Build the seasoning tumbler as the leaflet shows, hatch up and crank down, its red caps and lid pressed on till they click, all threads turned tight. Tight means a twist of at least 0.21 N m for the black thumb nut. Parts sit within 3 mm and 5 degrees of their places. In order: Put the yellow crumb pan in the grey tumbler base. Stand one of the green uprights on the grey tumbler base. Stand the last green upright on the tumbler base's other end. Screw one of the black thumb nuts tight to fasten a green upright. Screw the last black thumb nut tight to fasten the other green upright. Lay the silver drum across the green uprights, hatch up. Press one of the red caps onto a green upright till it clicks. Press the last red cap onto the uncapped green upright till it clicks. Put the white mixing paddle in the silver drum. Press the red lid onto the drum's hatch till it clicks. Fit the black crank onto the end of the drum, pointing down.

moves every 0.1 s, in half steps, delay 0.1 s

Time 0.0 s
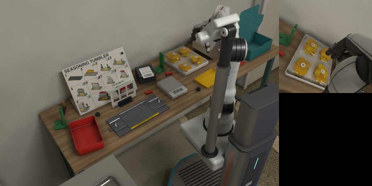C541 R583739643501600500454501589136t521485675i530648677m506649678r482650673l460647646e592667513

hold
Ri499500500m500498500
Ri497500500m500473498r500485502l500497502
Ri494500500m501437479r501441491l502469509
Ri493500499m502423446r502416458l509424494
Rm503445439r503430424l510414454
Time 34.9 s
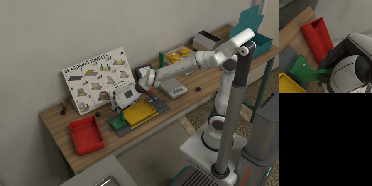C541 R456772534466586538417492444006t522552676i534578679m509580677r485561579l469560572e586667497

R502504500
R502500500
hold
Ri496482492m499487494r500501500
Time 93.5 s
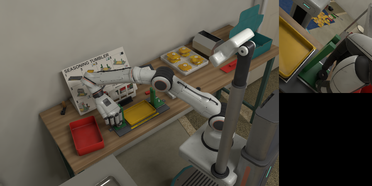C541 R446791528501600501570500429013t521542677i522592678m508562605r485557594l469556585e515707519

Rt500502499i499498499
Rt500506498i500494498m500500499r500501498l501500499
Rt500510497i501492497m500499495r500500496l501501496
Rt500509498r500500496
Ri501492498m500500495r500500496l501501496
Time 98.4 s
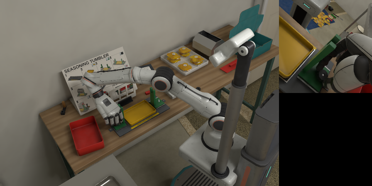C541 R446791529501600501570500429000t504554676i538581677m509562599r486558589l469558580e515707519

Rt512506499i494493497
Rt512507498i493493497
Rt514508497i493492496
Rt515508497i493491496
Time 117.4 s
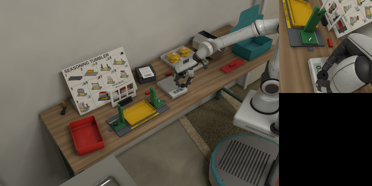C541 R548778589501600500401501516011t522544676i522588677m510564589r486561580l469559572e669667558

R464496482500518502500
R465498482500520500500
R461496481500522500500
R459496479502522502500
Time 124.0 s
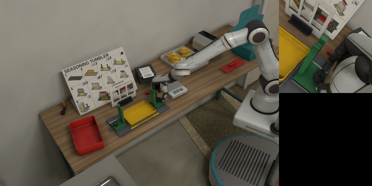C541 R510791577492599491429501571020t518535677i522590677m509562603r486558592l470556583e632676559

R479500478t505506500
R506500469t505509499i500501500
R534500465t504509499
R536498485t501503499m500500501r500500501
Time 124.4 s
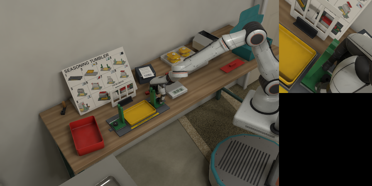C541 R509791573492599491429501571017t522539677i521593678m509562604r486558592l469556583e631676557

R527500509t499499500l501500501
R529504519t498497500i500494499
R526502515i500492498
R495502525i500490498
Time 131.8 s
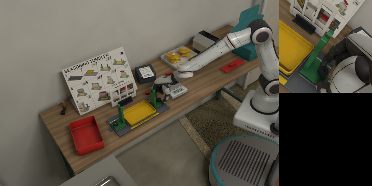C541 R515790573491599492429500571020t521539676i531601679m501561604r484557594l469556585e636674557

R474504532i496488498
R460504519i497490498
R471502494i500496499m500501501
R479498478i501498500m500501501
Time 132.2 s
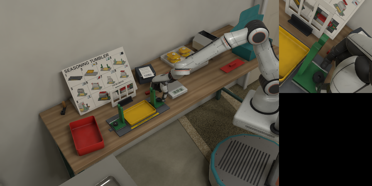C541 R511791578492599491429501571021t518535677i529595678m500559603r484557594l469556584e633675559

R475500479t505506500
R493500473t506508500
R525500462t505510499
R537498475
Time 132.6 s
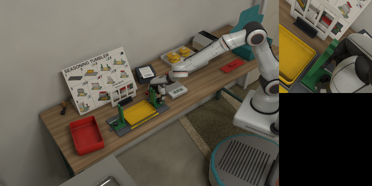C541 R509791573492599491429500571017t522539677i530596679m500560603r484557594l469556584e631676558

R529500502t499500500
R524502517t499498500
R530502514i498495499m500501501
R509502521t499498500i496492498m500501501
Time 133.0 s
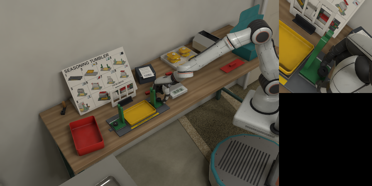C541 R515790573491599492429500571018t522541677i531601679m500560604r484557594l469556584e636674557

R474504534i496488498m500501501
R460502519i497490498
R471500494i500496499m500501501
R479498478i501497500
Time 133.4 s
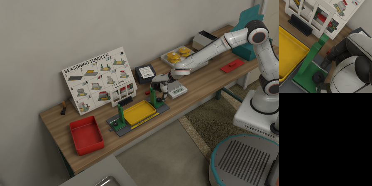C541 R510791577492599491429501571021t517535677i528596678m500559602r484557594l469556584e633675559

R475500479t505506500i501498500m500502503
R493500473t506508499m500501502
R525500461t506510499m500501501
R537498475t503507499m500501501r499500499
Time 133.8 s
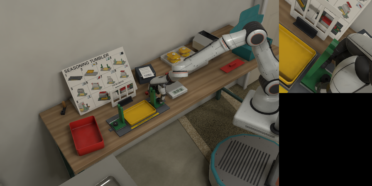C541 R510791572492599492429500571016t522540677i530596678m500560603r484557594l469556584e633675557

R531500502t499500500
R524502517t498498500
R530502514t498497500i498495499
R509502521i497492498m500501501
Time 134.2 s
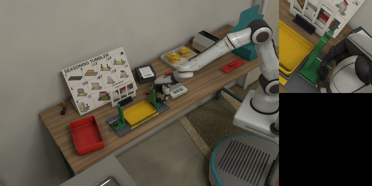C541 R515790573491599492429500571018t522541676i531601679m500560603r483557594l469556584e636674557

R474504534i496488498m500501501
R460502519i497490498
R473502491i500496499m500501501l501499500
R479500478i501497500m500502503
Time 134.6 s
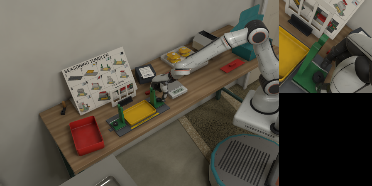C541 R510791577492599491429501571021t517535677i529595678m500559602r483557594l469556584e633675559

R473500479t505505500m500501502
R485498480t506507500i500498500m500502503
R507500477t505510499m500501501
R516498482t503509499
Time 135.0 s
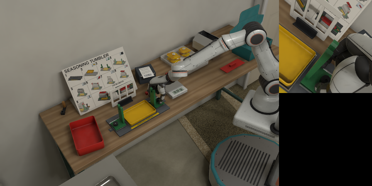C541 R508791573492599492430500571017t522539677i530596678m500560603r483557594l469555584e631676557

Rt500502499m500501501
Rt498498500
hold
hold
hold
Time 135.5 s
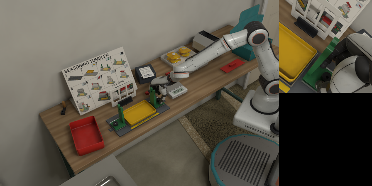C541 R509791572492599492430500571017t521539677i530596678m500560603r483557594l469555584e632676557

Rt500499500
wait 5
R513502488
R522502481
R524500495
R522502513
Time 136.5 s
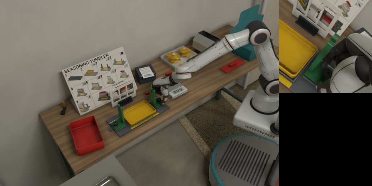C541 R512791570491599492429500571017t521539677i530596678m500560603r483557594l469555584e634675557

R527502519i498497499
R526502515i497494499
R499504524i496490498m500501501
R468504532i497487498
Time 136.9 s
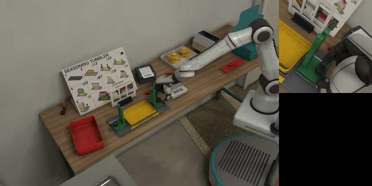C541 R515791576491599492429500571018t521539676i529598679m500560603r483557594l469555584e637674558

R461502513i498492499m500501501
R474500487500500500500i500496499m500502503
R477498477t503504500i501497500m500501502
R477500479t505506500m500502503
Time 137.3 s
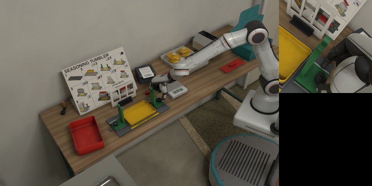C541 R509791576492599491429501571023t517533677i529596678m500559602r483557594l469555584e632676558

R502500469t506508499i500497500m500501501
R532500464t504510498m500502503
R538498483t501504499m500501501
R527500509t499499500m500502503
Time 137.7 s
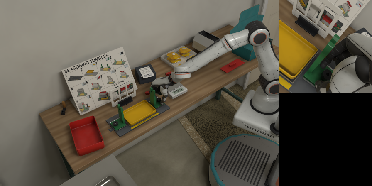C541 R513791571491599492429500571015t523542676i530597679m500559603r483557594l469555584e635674557

R524502517m500501501
R526504515i498494499
R499504524i496491498m500501501
R468502532i496488497
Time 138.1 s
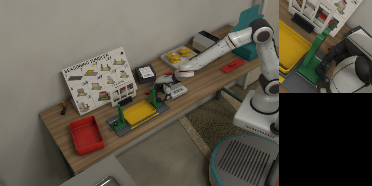C541 R516791575491599491429500571019t522540676i530600679m500560603r483557594l469555584e638673558

R461500513i498492498m500501501
R476500487i500496499m500502503
R477500477i501498500m500501502
R477502477t504506499m500502503
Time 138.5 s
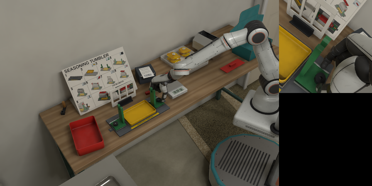C541 R510791576492599491429501571021t518534677i529595678m500559602r483557594l469555584e633676559

R502502469t505508499m500501501
R532500464t504510499
R538498483t501504500m500501501
R527500509t499499500
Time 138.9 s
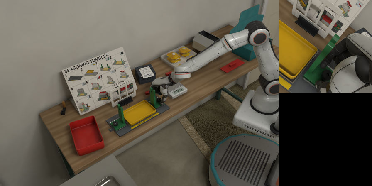C541 R513791571491599492429500571014t523542676i530596678m500560603r483557594l469555584e635674557

R524502517i499497500
R526502515i497495499
R499504524i496491499m500501501
R468504532i496488498
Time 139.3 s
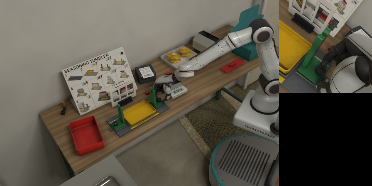C541 R516790575491599491429500571019t522540676i530600679m500560603r483557594l469555584e638673558

R463502511i498493499
R476500487i500496499m500501502
R477500479t503504500i501497499m500502503
R475500479t505506500m500501502
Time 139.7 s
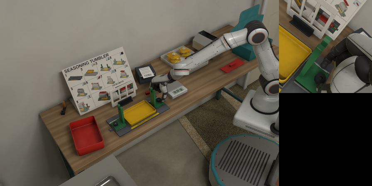C541 R509791576492599491429501571023t517533677i530596678m500559602r483557594l469555584e632676558

R493500479t506509500m500502503
R511500478t504510499m500501502r499500500
R514498484t502507499
Rt500501499
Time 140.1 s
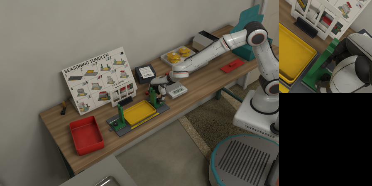C541 R509791572492599491429500571014t523542677i530596678m500559603r483557594l468555584e632676557

Rt499498500
Rt498497500
hold
hold
Rt500499500
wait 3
R511500489r500501500
R522500481
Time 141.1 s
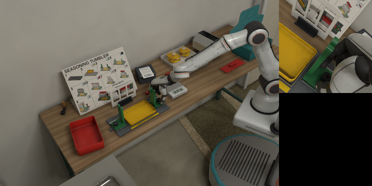C541 R509791572492599491429500571017t521539676i530596678m500559603r483556594l468555584e632676557

R524500495
R522502513
R527502519i498497500
R526502515i497494499l501500500
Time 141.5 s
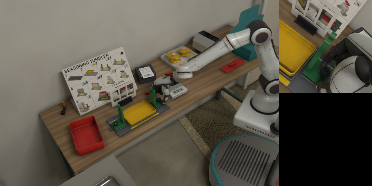C541 R514790573491599491429500571019t521539676i531599679m500560603r483557594l468555584e637674558

R499504524i496490498m500501501
R466504533i496487498
R461502513i498492499
R476500487i500496499m500501501
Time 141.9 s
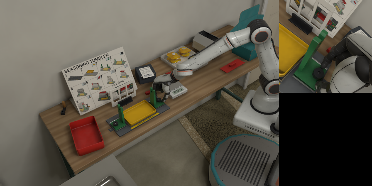C541 R511791578492599491429501571020t520536677i528597678m500559602r483557594l468555585e633675559

R479500476t503505500i501497500m500503503
R477500479t505506500m500501502
R502500469t505509499i500498500m500503503
R531500462t504510499m500501502l502500500
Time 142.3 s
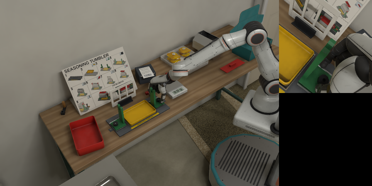C541 R508791574492599491429501571022t521535677i530597679m500559602r483557594l468555585e631676558

R538498483t501504499m500502503
R527500509t499499500
R524502517t499497500i499496499m500501501
R524504515i498494499m500501501r500500499
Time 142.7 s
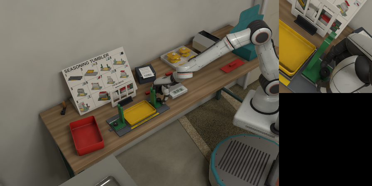C541 R513790572491599492429500571016t523542676i531599679m500560603r483557595l469555585e636674557

R499502524t499499500i496491498
R468502532i496488498m500501501
R461502513i498493499m500501501
R476502487i500496500m500502503
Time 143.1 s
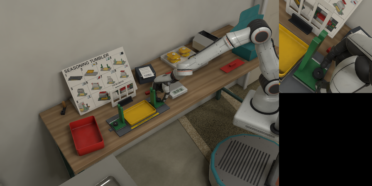C541 R511791578492599491429501571020t520536677i529596678m500559602r483557594l469555585e633675559

R479500476i500497500m500501502
R475500479t505506500i500497500m500503503
R491500479t507508499m500501501
R511500478t506510499m500502503
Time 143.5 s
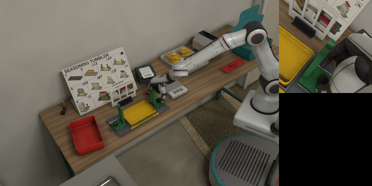C541 R507791574492599491429501571023t520534677i530597679m500559602r483557594l469555584e631677558

R514498484t503508499m500501502
Rt499501500m500502503
Rt498498500m501501501
Rt498497500m500502503
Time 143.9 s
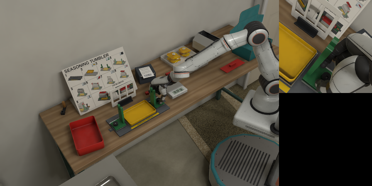C541 R509791572492599491429500571016t522541676i530597679m500559602r483557594l469555584e632676557

R503500496t499498500m500501501
R513500488m500502503
R520500481
R522500495
R522502513m500501501
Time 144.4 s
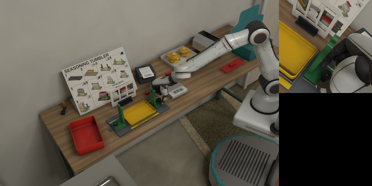C541 R512791570491599491429500571017t522540676i530597679m500559603r483557594l469555585e635674557

R527502519i499496499
R526502515i498494498l501500500
R497502525i496490498
R466502531i496487497m500501501
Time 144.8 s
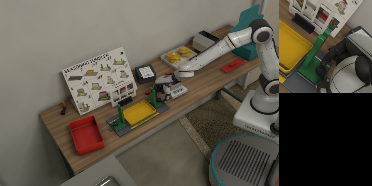C541 R516790575491599491429500571019t522540676i530600679m500560603r483557594l468555584e637674558

R463502511i498493499
R476502487i500497499m500501502
R477500479i501498500m500503503
R475500479t504506500m500501502
